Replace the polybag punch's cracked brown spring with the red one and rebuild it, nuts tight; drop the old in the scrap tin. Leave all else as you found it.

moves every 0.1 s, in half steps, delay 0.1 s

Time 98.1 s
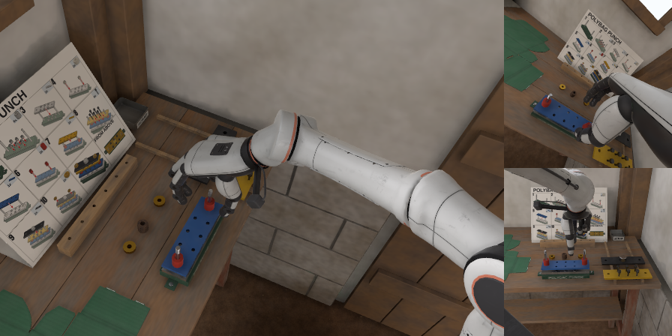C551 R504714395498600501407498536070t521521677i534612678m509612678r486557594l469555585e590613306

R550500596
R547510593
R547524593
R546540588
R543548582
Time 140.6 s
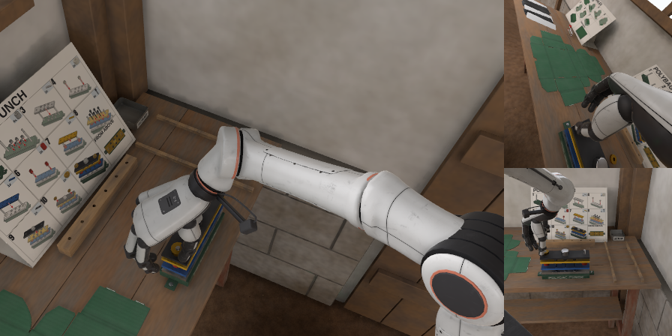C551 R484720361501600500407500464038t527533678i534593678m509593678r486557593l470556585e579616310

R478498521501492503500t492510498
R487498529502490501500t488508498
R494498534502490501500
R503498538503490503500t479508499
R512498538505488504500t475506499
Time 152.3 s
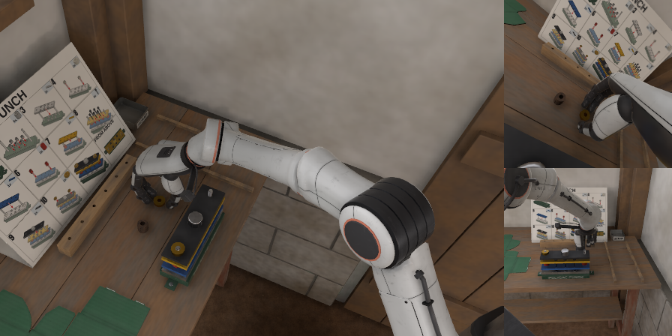C551 R474747414500600500407500536031t521539677i533592678m509591678r486557594l470556584e564635335

Rt500505500i500496500m500495500
Rt500505500i500496500m500495500
Rt500505500i500496500m500495500
Rt500506500i500496501m501500500
Rt500501499i500496500
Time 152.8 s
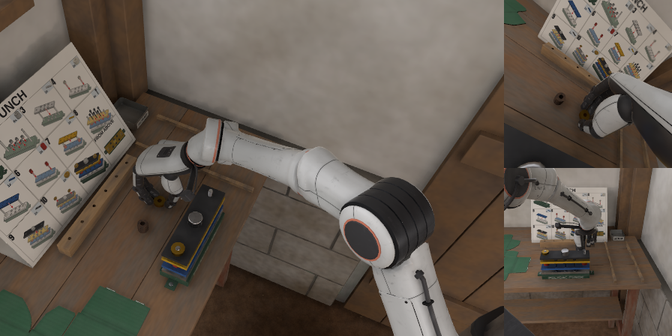C551 R474746414500600500407501536021t521542677i534586678m509584678r486557594l470556584e564635335

Rt500506498i500499499m500497498
Rt501511497i499497498m499493498r500501497l500500498
Rt501517496i499495498m499491497r500500496l501500496
R501494498t501517496i499494498r500500496l501501496
R501484498r500500496l501501496
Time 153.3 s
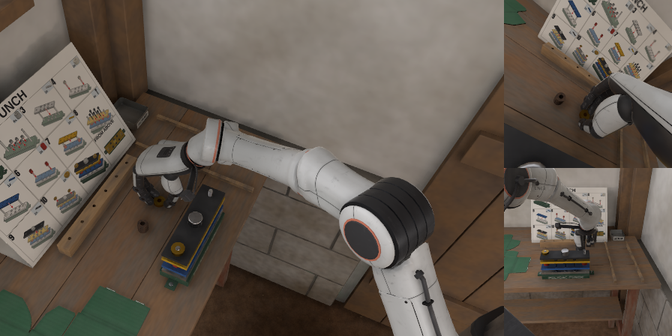C551 R475746414500600500407500536018t522545677i534586678m509583678r486557590l470556581e564635335

R501466498i499493498r500500496l501501497
R501446498r500501496l500501497
R505426498r499501496l500501497
R512408497500498500500
R519398495500496500500r500501496l500501497
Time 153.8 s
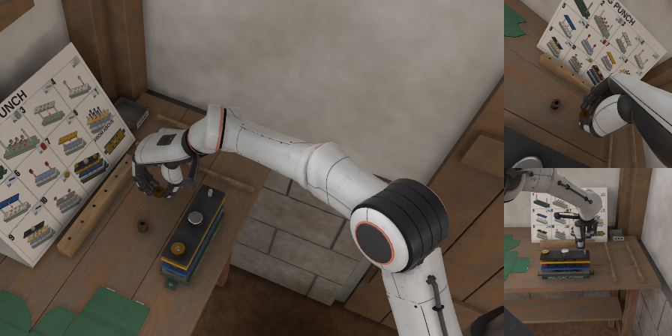C551 R475733414500600500407500536017t522546677i534586678m509583678r486558584l470558576e567631332

R527398492500496500500
R550420485498492499500r500501497l500501497
R580458476498486499500r499502498
R595488472498484499500
R596496470498484499500
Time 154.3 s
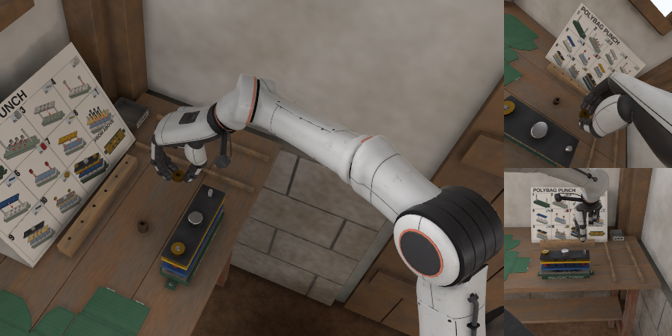C551 R489714410499600501404499528017t522546677i534586678m509583678r486560580l469559572e577622323

R580500476497486497500
R557502484497490497500
R531504490
hold
R502498496498498499500
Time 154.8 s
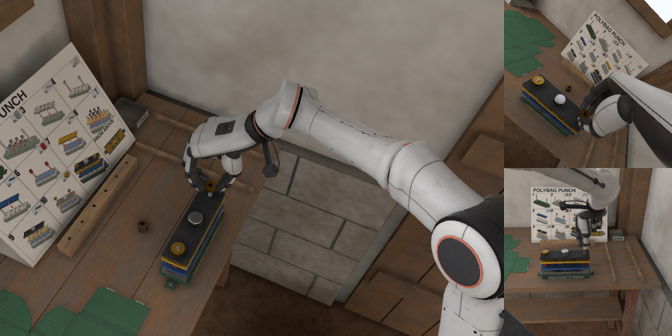C551 R505714405499600501402499520017t522546677i534586678m509583678r486560579l469559572e586617317

hold
hold
hold
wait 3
R502502501
R504508502
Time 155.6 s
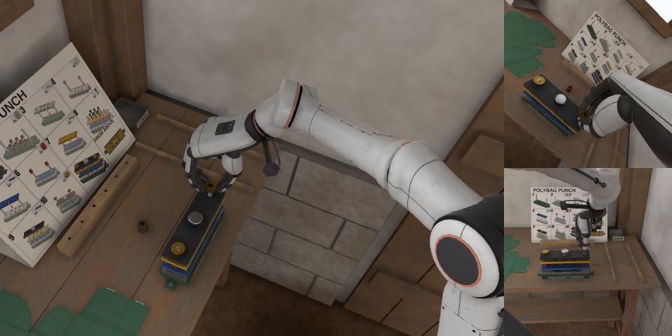C551 R505714405500600500402500519017t522546677i534586678m509583678r486560579l469559572e586617318

R504512502
R502512501
R501514498
R501516498
R501510498
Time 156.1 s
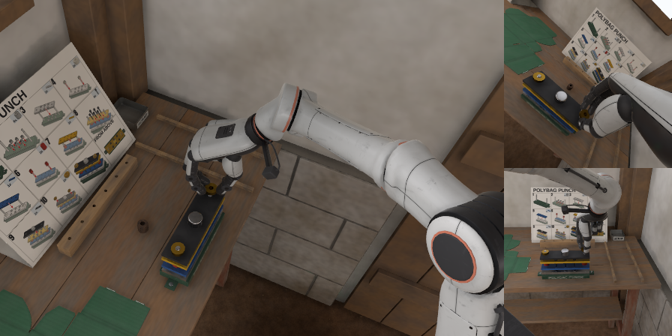C551 R505718406500600500402500519017t522546677i534586678m509583678r486560579l469559572e585618319

hold
Rt501514496i498492497r500501500
hold
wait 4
R501498498500522500500
R503498499501544498500
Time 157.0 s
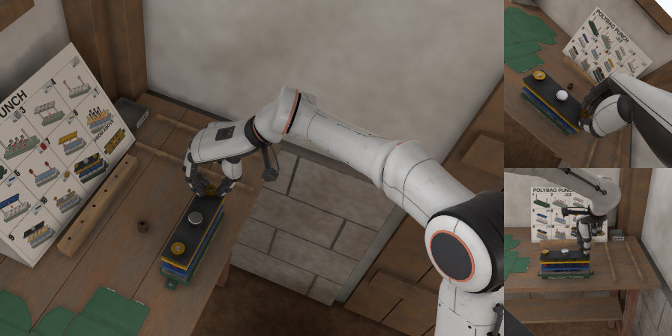C551 R505719406500600500402500521017t522546677i534586678m509583678r486561580l469559572e585618320

R503500497501550498500
R503500497503550499500
R501500498503546499500
R501500498503540499500
R503500499501536498500
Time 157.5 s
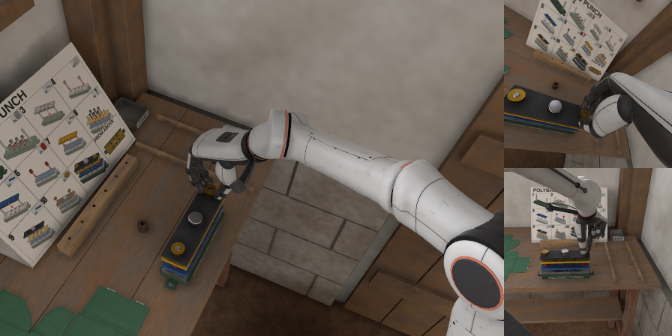C551 R505719406500600499422500562017t522546677i534586677m509583678r486561580l469559572e587614311

R503500499501536498500
R503500499501536498500
R501500498503534499500
R501500498503524499500
hold
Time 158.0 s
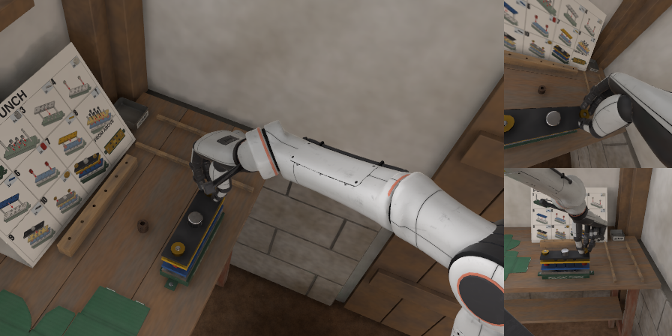C551 R505719406500600500446500584017t523546677i534586677m509583678r486561580l469559572e587613307

R502500501501502498500
hold
R503500499500500500500t499514496
hold
Rt499513497m500494498
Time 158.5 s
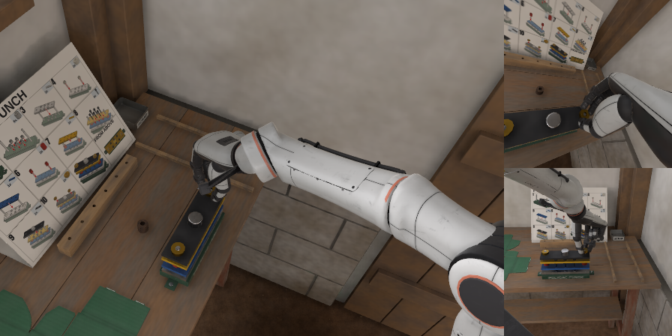C551 R505719406500600500448500585017t523545677i534586677m509582678r486561580l469559572e587613306

Rt499506499i499497499m500497499
Rt500499500i500501500m500501500
Ri500501500
Rt500499500i500501500m500502500
Rt500498500i500502500m500502500
Rt500496500i500503500m500504500
Rt499495500i499506500m500508500r500498506l501498505
Rt499498500r500498505l500498505
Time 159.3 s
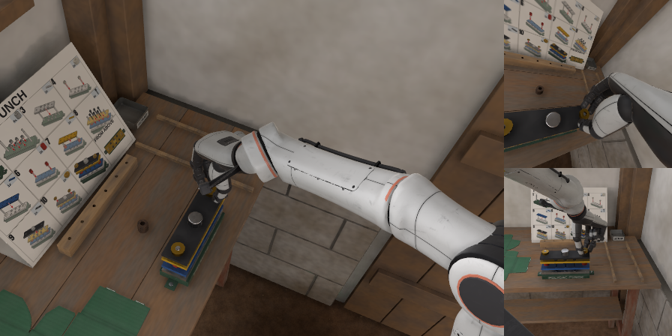C551 R506720406500600500448500585025t523542677i534590678m509586678r486561580l469559572e587613306

Ri500501500r500498509l501497508
R498498499l500499505
R495498502r500499507l500501504
R490498509r500500503l501500502
R482500505500498500500r500500503l501500502
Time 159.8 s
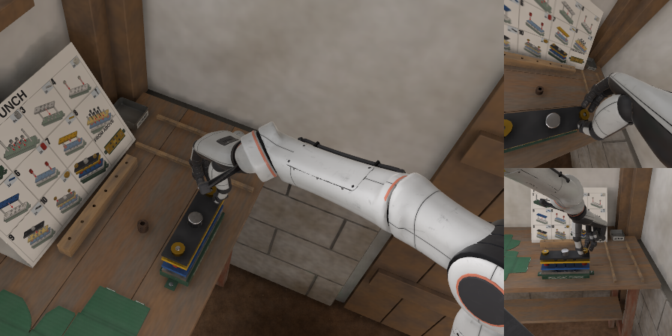C551 R505720406500600500448500585032t522539677i534593678m509593678r486558591l469557581e586613307

R475500498500494500500t500502499r500499502
R471498501500492500500l500499502
R470498509502490501500t501507498
R477498518502490501500t501509498
R486496527502490501500t499512498
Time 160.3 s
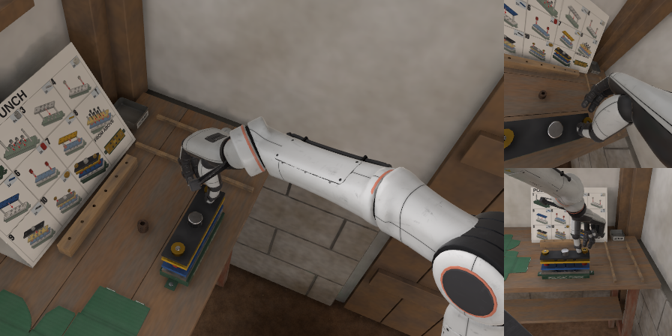C551 R499720407501600500443501582039t522532678i534593678m509593678r486557594l469556584e583615310

R498496530501490503500t497512498l501500500
R509496530501490503500t493510498
R522498525502490501500t490505499
R529500513500490500500t491499500
R529500499500490500500t494495501
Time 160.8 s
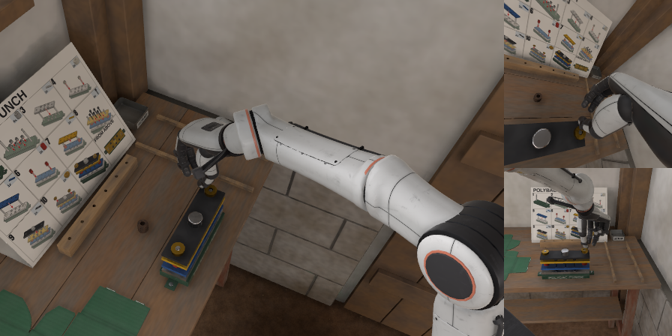C551 R498719414500600500436500577023t523549675i534593678m509593678r486557594l470555584e581617315

R529500489500492500500t496493502
R522500479500492500500t499492502
R517502472500490500500t501491502
R505500469500490500500t503491502
R495500467498492499500t505493501
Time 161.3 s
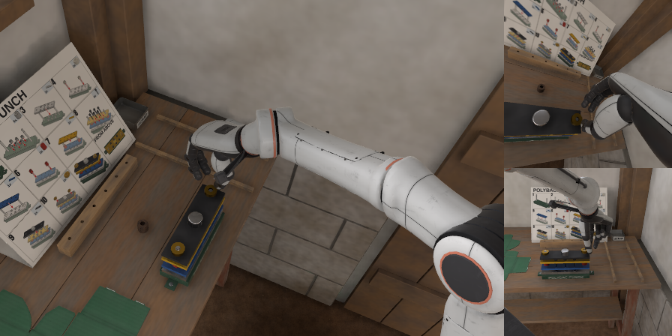C551 R505720412500600501430500571028t515543676i534593678m509593678r486557594l470555584e585615312

R484498471497492501500t507497501
R476498481499492502500t506500500
R472498490500492500500t505503500
R470498500500490500500t503505499
R474498510500490500500t501507499
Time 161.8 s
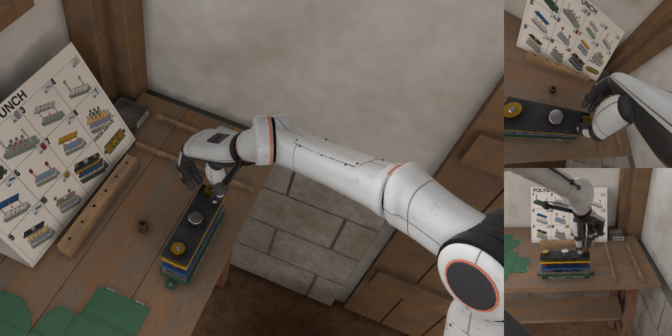C551 R500720406500600500424500565039t522533678i534593678m509593678r486557594l470555584e585615311

R480498522500492500500t499509499
R491498526499492502500t497508499
R502498529501490503500t494507498
R516498529502490501500t491505498
R524496524502490501500t487501499
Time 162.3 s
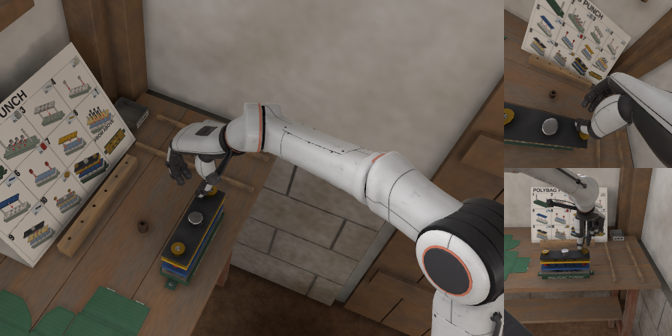C551 R495720410500600499419501558028t531543676i534593678m509593678r486557594l470555584e581618317

R532498512502490501500t489495501
R533500499500490500500t493492502
R530500487500492500500t496489503
R523500477500492500500t500489502
R513500471500492500500t503493501
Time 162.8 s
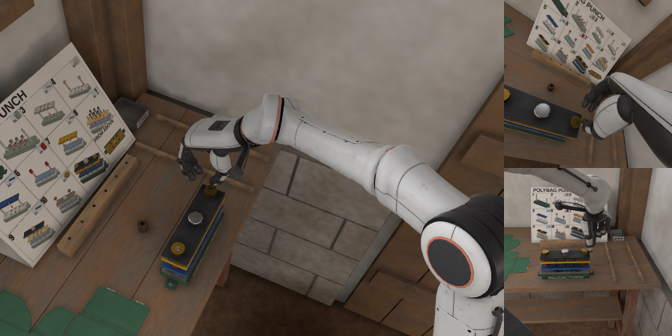C551 R502720412500600500414500551028t515543676i534593678m509593678r486557594l470555584e583617318

R503498469500492500500t504496501
R491500470498490499500t505499501
R483498475498490499500t505501500
R475500482498492499500t505504500
R471498492500492500500t503506499
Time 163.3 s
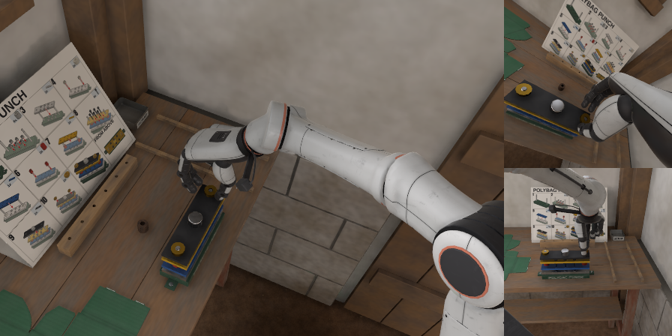C551 R502720405500600500410500544038t520533678i534593678m509593678r486557594l470555584e585616314

R472498505500492500500t502508499
R475498513499490502500t500510498
R483498523501490503500t497510498
R493496530502492501500t495508498
R506496531502490501500t491506499
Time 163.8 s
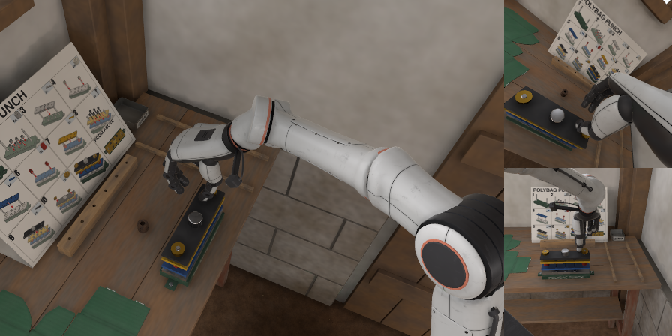C551 R495720406500600499407500536033t529539677i534593678m509593678r486557594l470555584e581618319

R518496530502490501500t488502499
R526498520502490501500t490496501
R532500507500490500500t493493501
R533500495500490500500t496489502
R531500485500492500500t499488502
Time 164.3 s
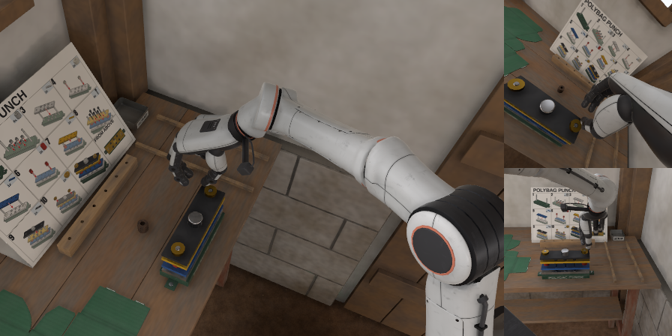C551 R498720411500600500404500528022t517549674i534593678m509593678r486557594l470555584e581620323

R519502476498492499500t502489503
R511500470498492499500t505492502
R501500468500492500500t507497501
R491498470500492500500t505501500
R480498476498490499500t504503500
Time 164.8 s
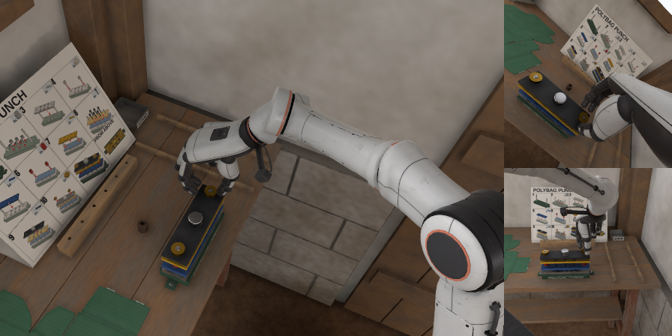C551 R503720406500600500402500520038t518534677i534593678m509593678r486557594l470555584e584618320

R474498484498490499500t503505500
R471500496500492500500t502507499
R471498507500492500500t501509499
R478498516500490500500t497510498
R487498525502490501500t495510498
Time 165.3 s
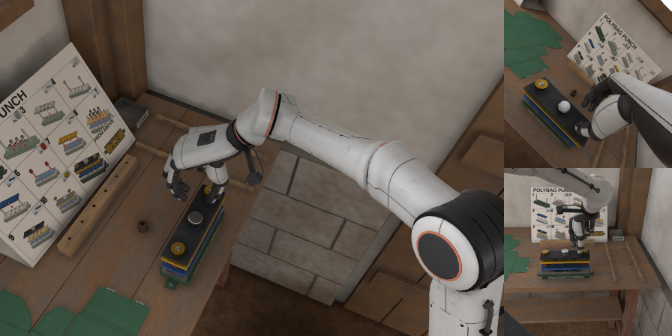C551 R496720402501600499401501512037t527534678i534593678m509593678r486557594l470555584e581620322

R498498530502490501500t491507498
R509498534501490503500t488503499
R521498527501490503500t489497500
R528500517502492501500t492493501
R531498503500492500500t495489502
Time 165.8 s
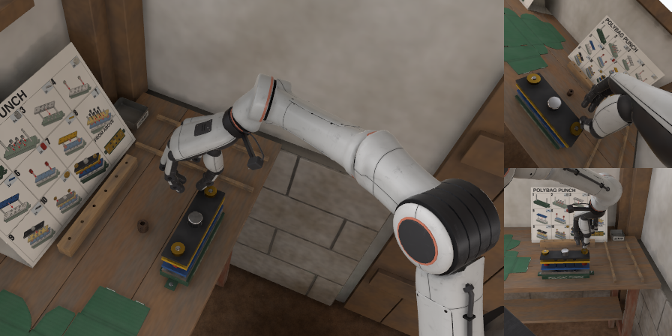C551 R496720409500600500400500503021t520551674i534593678m509593678r486557594l470555584e579624328

R532498492500490500500t499489502
R527500483500490500500t503490503
R518500473498492499500t505492502
R510500478499494497500t506497501
Rt506500500
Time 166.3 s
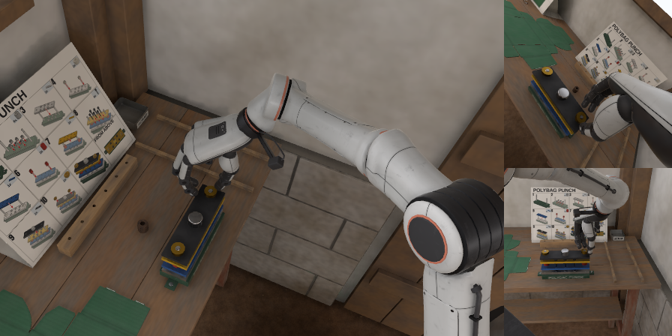C551 R503720406499600500400499494036t516535677i534593678m509593678r486557594l470555584e581622327

Rt504502500
Rt503503500
Rt502504500
Rt501505499
R499498493t501505499
R495498482500498500500t501506499
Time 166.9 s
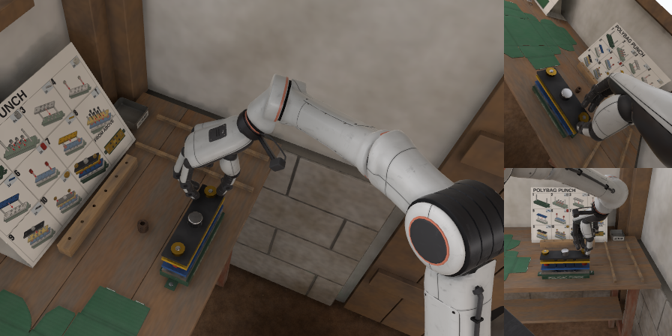C551 R503720405500600500400500493036t522536677i534593678m509593678r486557594l470555584e581622327

R490498474500496500500t501506499
R481498474500496500500t501507499
R471498481500496500500t501509498
R468498493499494502500t499510498
R472498505501494503500t497510498
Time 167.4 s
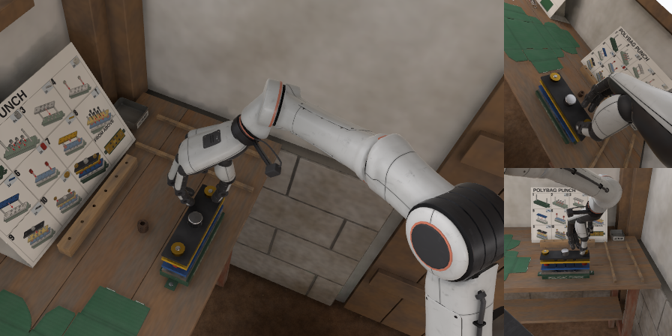C551 R500720401501600500400501490036t525536677i534593678m509593678r486557594l470555584e580621325

R477498518502494501500t495507499
R484498526502494501500t492504499
R497498531502494501500t490500499
R509498528502494501500t494496500
R519498521502494501500t496494501
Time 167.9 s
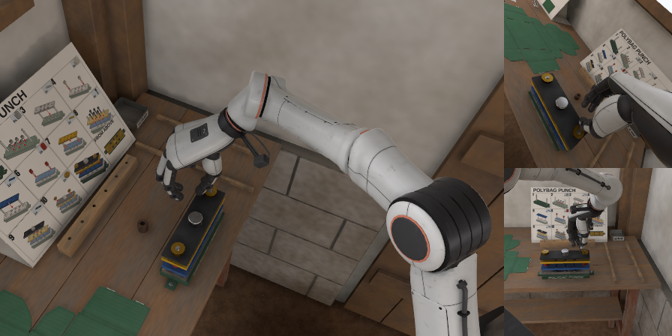C551 R494720405500600500401500485023t521549675i534593678m509593678r486557594l470555584e577626330

R527498514500494500500t497490502
R531498505500494500500t499489503
R531500494500496500500t502488503
R526502481500496500500t504490502
R519502471500494500500t506493501
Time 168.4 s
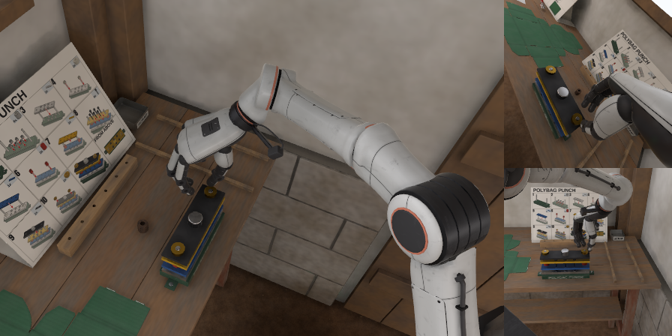C551 R500720408500600500402500480030t515541676i534593678m509593678r486557594l470555584e579626332

R508500466t507498501
R497498468499496497500t505501500
R485498474499494497500t503504500
R478498481500494500500t501505499
R472498490499494502500t500507499
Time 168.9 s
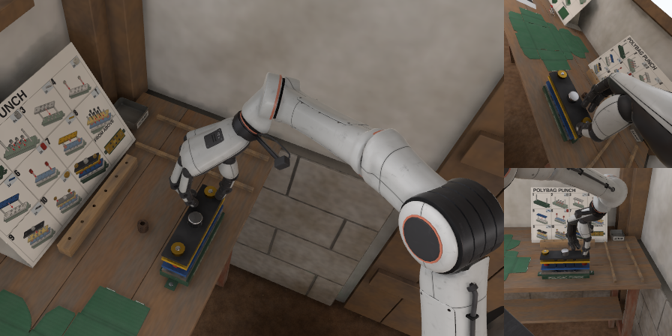C551 R502720401500600500403500475039t523532678i534593678m509593678r486557594l470555584e580623328

R471498501t498509498
R473500512500496500500t495510498
R480500522502494501500t492509498
R491498531502492501500t488508499
R502498536502492501500t485503499
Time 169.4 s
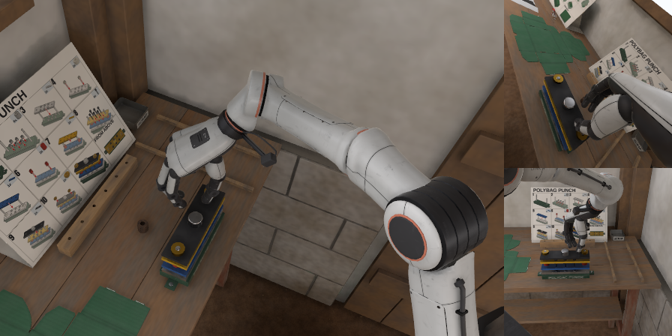C551 R495720401500600499404500472030t532542676i534593678m509593678r486557594l470555584e576626331

R516500529502494501500t489497500
R524502519502494501500t492492501
R529500508500494500500t498492502
R529500498500494500500t502493502
R528498486500494500500t504495502
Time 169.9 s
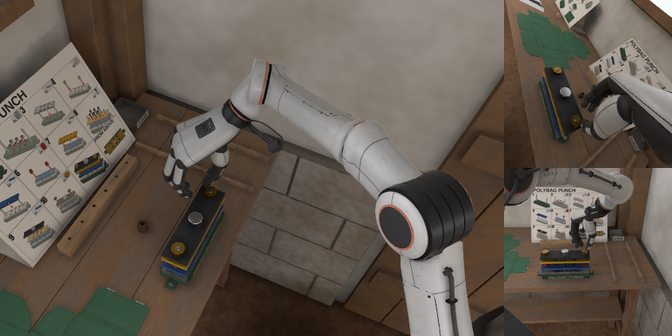C551 R499720407500600500406500466028t514543675i534593678m509593678r486557594l470555584e576630336

R522498475500496500500t505497501
R511498470500496500500t506499500
R499500467500496500500t507502500
R489498471498494499500t505504500
R478498475498494499500t504507499
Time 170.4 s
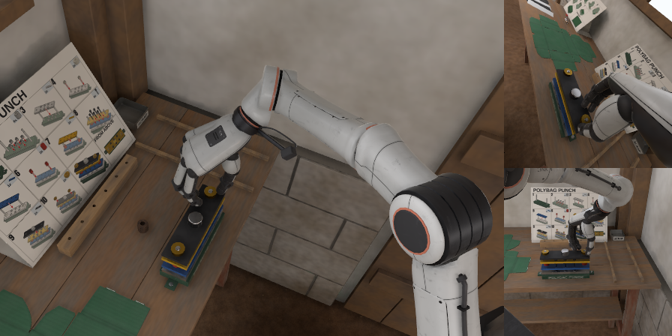C551 R503720402500600501408500462038t520533678i534593678m509593678r486557594l470555584e579626332

R472498485500496500500t501507499
R467498494500496500500t499510498
R472500509500494500500t496508498
R477500518500494500500t492508498
R483500528502494501500t488506499
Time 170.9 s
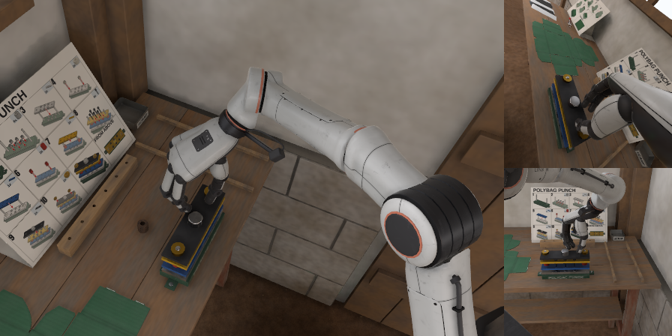C551 R497720399501600499409500458032t531539677i534593678m509593678r486557594l470555584e575628333

R492500534503492503500t485506499
R502500536503490503500t479506499
R511500535t474504499
R518498530505490502500t470500500
R524498524505488502500t467495501
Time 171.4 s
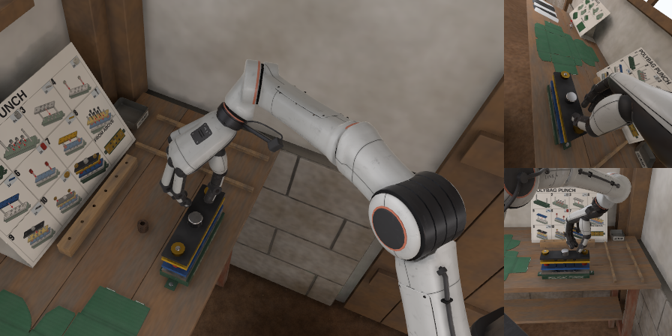C551 R498720403501600497411500455023t544548674i534593678m509593678r486557594l470555584e574632337

R526496516505488502500t463489501
R526496511506490501500t460481501i500502500m500502500
R524496519t462474502
R522494529504484500500t461470502
R513498530504452500500t461468501
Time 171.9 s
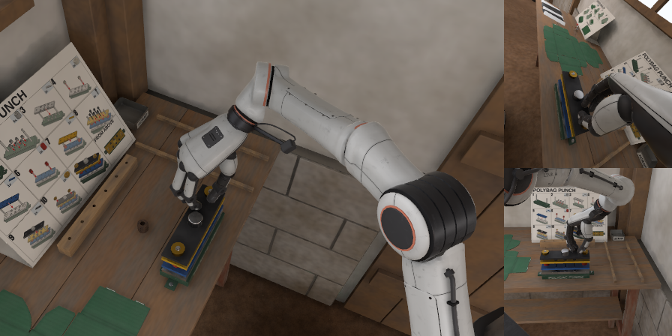C551 R503720401500600498413499451016t532557672i534595678m509594678r486557594l470555584e576630336

R501508513500426500500t484485499
R496504500500442500500t517504503
R497498497499474497500t524510503
Rt519510502
hold
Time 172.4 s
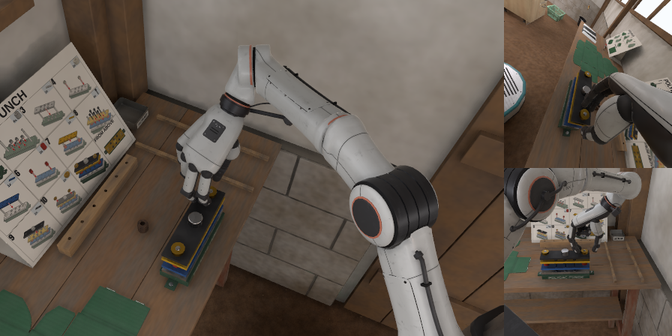C551 R505720406499600500440500420041t513533677i534595678m509595678r486557594l470555584e570640345

Rt503502500
hold
hold
R503500499
R503502499t500501500m500499500
R503502499t500505500i500496500m500495500
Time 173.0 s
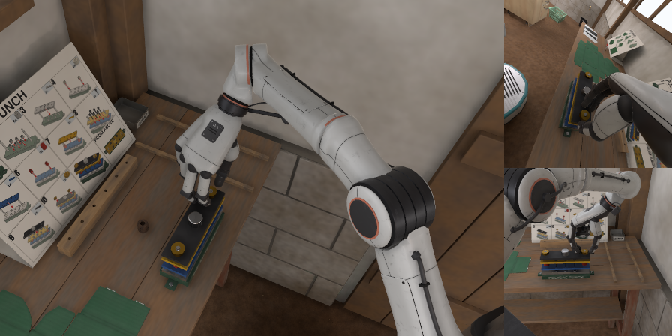C551 R505720405500600500441500420036t521538677i534595678m509595678r486557594l470555584e570641346

hold
Rt500505500i500496500m500495500
Rt500504500i500496500m500495500
Rt500504500i500496500m500495500
Rt500500499i500496500m500499500
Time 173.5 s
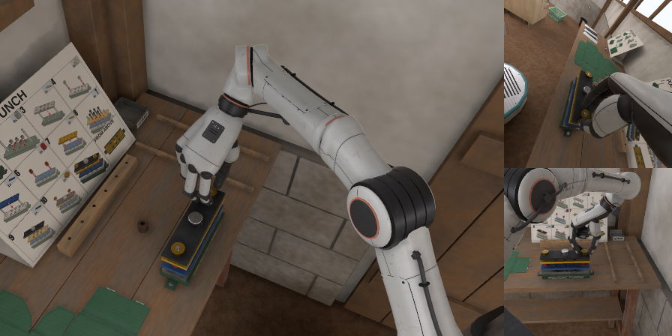C551 R505721406500600500441500420023t521544677i534589678m509588678r486557594l470555584e570641346

Ri500495500m500500499
Ri500495500
Rt500502500i499500500m500498499
Rt501511498i499497498m500494498r500501497l500500498
Rt501517496i498493497m500491497r500500496l501500496
Rr500500496l501501496
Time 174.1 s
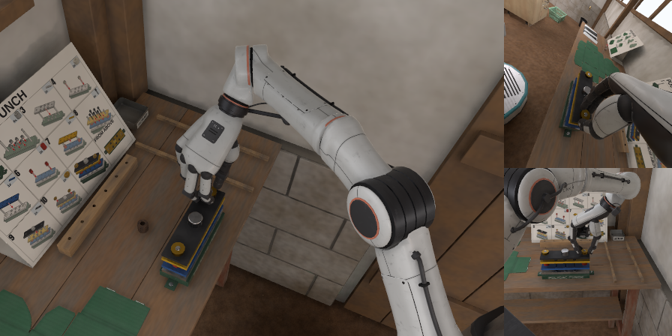C551 R505721405500600500441500420020t522545676i534586678m509587678r486557594l470555584e570641346

R501498498500526500500t501515496i499492498m500491497r500500496l501501496
R501498498500562500500t501516496r500500496l501501496
R501498498502580501500t501518494i498491497m499490496r500500496
R501498498502588501500t502520494i498491497m499489496r500501496l500501497
R501498498504590502500t502522493i498490496m499488495r500501496l500501497
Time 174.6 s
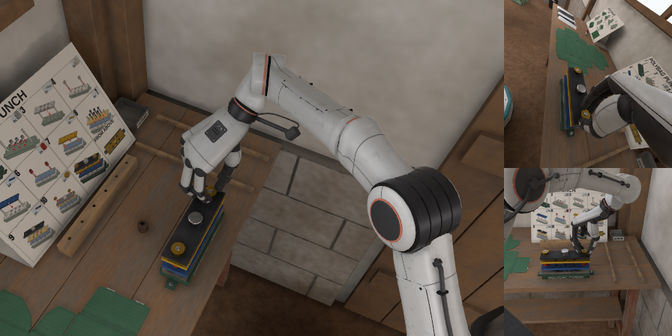C551 R505721405501600499415500447018t521546676i534584678m509587678r486557586l470557577e576632339

R501498498504586502500r499501496l500501497
R502498496504582502500i498490497r499501497
R503498499504576502500r499502498l500501498
R503498499504562500500
R501500498504550500500r500502498l500501499
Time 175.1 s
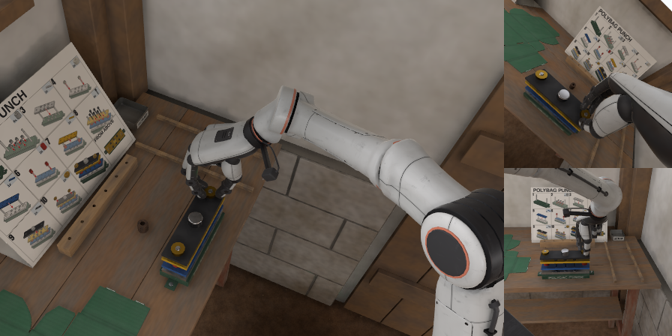C551 R505721405500600498403501524018t521546676i534584678m509586678r486558581l469559573e585618320

R503500499504544500500
R503500499503542499500
R503500499503540497500
R503500499503540497500
R503500499503536499500
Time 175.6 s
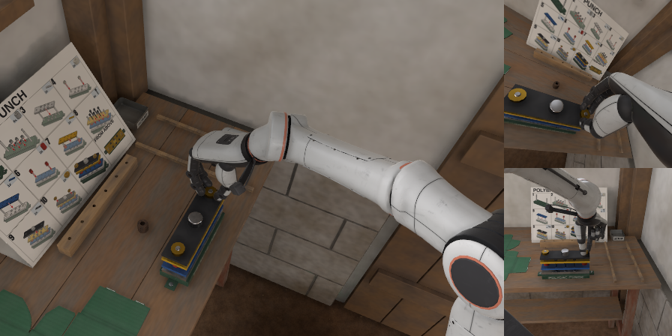C551 R505721405500600499422500563017t520547676i535584678m508586678r486560580l469560572e587614310

R502500501501534498500
R502500501501536498500
R502500501501536498500
R503500499501536498500t505521493m500490496r499501499
R504500502501540498500
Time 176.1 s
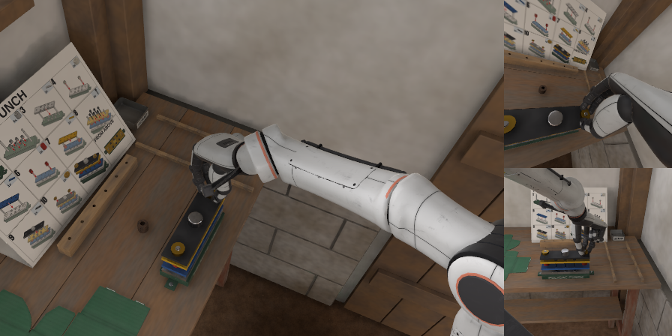C551 R505721405499600499447500585016t519547676i535584678m508586677r486560580l469560572e586613307

R504500502501544498500
R504500502502546496500
R504498502502546496500t507521493i497489496
R504498502501540498500
R504498502501524498500
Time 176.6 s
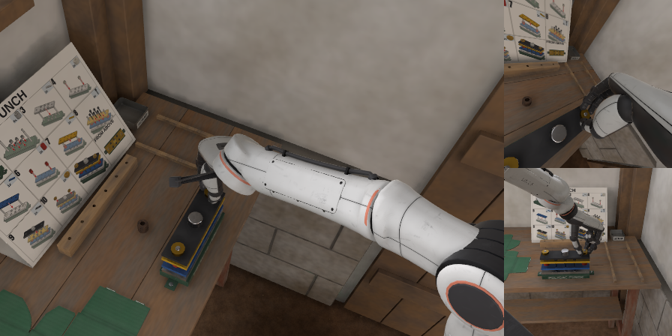C551 R505721405499600500485500599016t519547676i535584678m509585677r485561579l469560572e583614306

hold
hold
Rt508520494i497491497m499492497
Rt504509498i499496499m500497499
Rt500499500i500501500m500501500
Rt500499500
